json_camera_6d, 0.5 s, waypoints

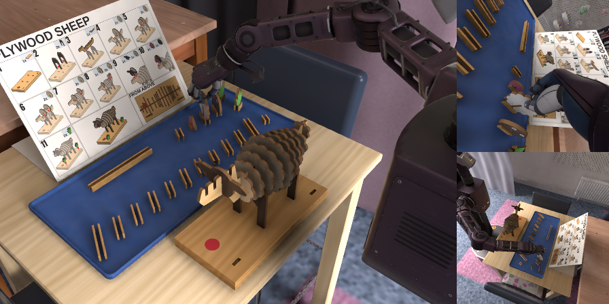R -57 -130 1130, -12 51 85, -93 23 -27, 2, tips 13 33 104, 17 47 104, 3 47 102, -8 34 55, -18 33 50. Base. Camera 712, 0 -76 -65
{"arm": {"position": [-0.057, -0.130, 1.130], "rotation": [0.335, 0.829, -0.449, -0.935, 0.231, -0.270], "gripper": 0.002, "thumb": [0.013, 0.033, 0.104], "index": [0.017, 0.047, 0.104], "middle": [0.003, 0.047, 0.102], "ring": [-0.008, 0.034, 0.055], "little": [-0.018, 0.033, 0.050]}, "base": [0.000, 0.000, 0.000]}

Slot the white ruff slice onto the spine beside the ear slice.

{"arm": {"position": [-0.042, -0.123, 1.021], "rotation": [0.441, 0.799, -0.408, -0.885, 0.312, -0.346], "gripper": 0.000, "thumb": [0.015, 0.041, 0.101], "index": [0.018, 0.044, 0.102], "middle": [0.003, 0.044, 0.100], "ring": [-0.008, 0.034, 0.056], "little": [-0.018, 0.033, 0.050]}, "base": [0.000, 0.000, 0.000]}
